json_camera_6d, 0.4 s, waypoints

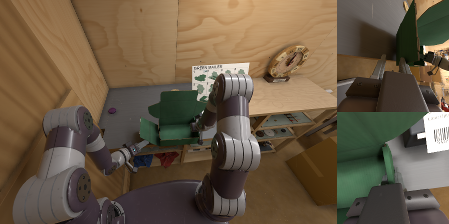R 169 113 823, -6 28 96, 99 -7 8, 13. L -138 175 717, 53 -22 82, 72 -40 -57, 39. Base. Camera 1610, 0 -67 -75
{"right": {"position": [0.169, 0.113, 0.823], "rotation": [-0.088, -0.956, 0.279, 0.994, -0.067, 0.084], "gripper": 0.013}, "left": {"position": [-0.138, 0.175, 0.717], "rotation": [-0.453, -0.890, 0.052, 0.720, -0.399, -0.568], "gripper": 0.039}, "base": [0.000, 0.000, 0.000]}

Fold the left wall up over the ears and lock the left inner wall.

{"right": {"position": [0.169, 0.113, 0.823], "rotation": [-0.103, -0.957, 0.270, 0.993, -0.084, 0.082], "gripper": 0.005}, "left": {"position": [-0.104, 0.139, 0.705], "rotation": [-0.584, -0.794, 0.168, 0.628, -0.573, -0.526], "gripper": 0.062}, "base": [0.000, 0.000, 0.000]}
